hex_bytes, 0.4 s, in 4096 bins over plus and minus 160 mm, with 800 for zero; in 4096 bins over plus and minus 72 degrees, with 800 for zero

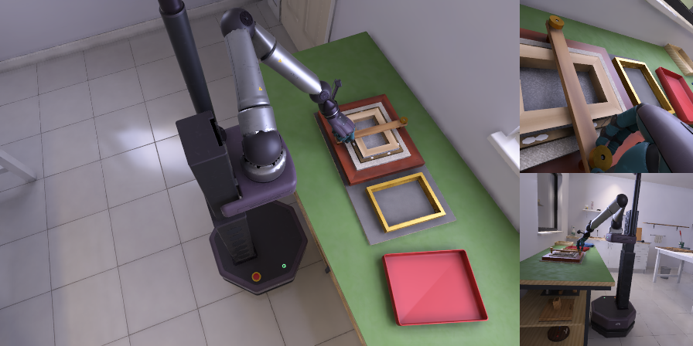R 272 1073 685, -1 100 0, 85 1 -52, 22, tips 15 27 124, 24 65 125, 6 64 125, -10 42 56, -22 42 51. Base. Camera 1989, -4 90 44, 100 4 0

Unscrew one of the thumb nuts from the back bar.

8068177FE7FF7F53D7F01800800800800800800800800800800800800800800800800800800
